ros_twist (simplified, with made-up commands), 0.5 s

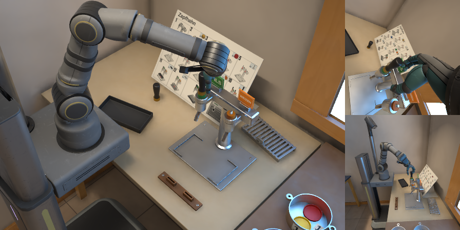R 385 -233 347, 1 0 -100, 82 58 0, 53, tips 12 8 104, 19 76 105, 6 71 106. Base. Camera -340 -810 1198, 48 48 -73, 72 -70 1

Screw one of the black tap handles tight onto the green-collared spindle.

twist: {linear: {x: -0.039, y: 0.055, z: 0.001}, angular: {x: -0.01, y: 0.00, z: 0.51}}
gripper: {position: 0.049}
thumb: {thumb_x: 0.000, thumb_y: 0.000, thumb_z: 0.000}
index: {index_x: 0.000, index_y: -0.003, index_z: 0.000}
middle: {middle_x: 0.000, middle_y: 0.000, middle_z: 0.000}
cmd_vel: {linear: {x: 0.000, y: 0.000}, angular: {z: 0.000}}
